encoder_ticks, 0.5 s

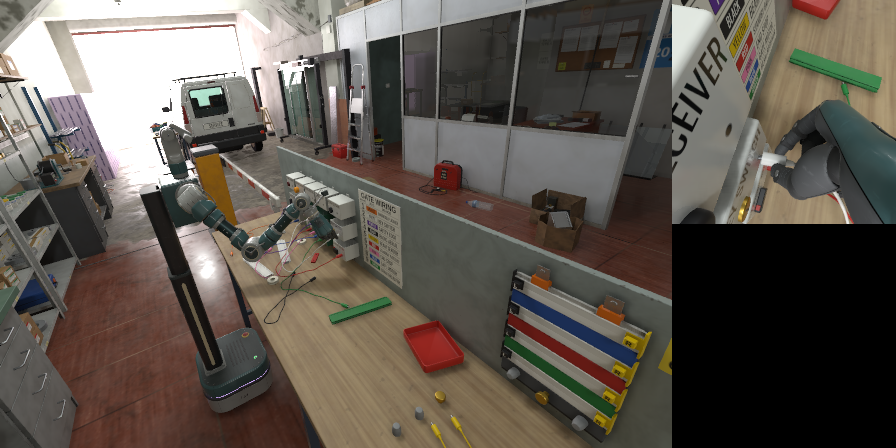R joints 32 24 19 94 -1 -101 81, 581 -467 1059, 52 23 -82, -6 -95 -31, 0, tips 14 37 124, 17 60 126, 7 45 62, -10 43 56, -22 42 51. Torso joints 801. Base. Camera -4 -1667 1763, 40 81 -44, 86 -49 -11
2407,2325,2263,3116,2036,903,2974,0,14,37,124,17,60,126,7,45,62,-10,43,56,-22,42,51,801,0,0,2048

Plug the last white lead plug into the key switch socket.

2411,2325,2260,3111,2039,905,2972,0,20,56,117,20,39,117,7,45,62,-10,43,56,-21,42,51,801,0,0,2048
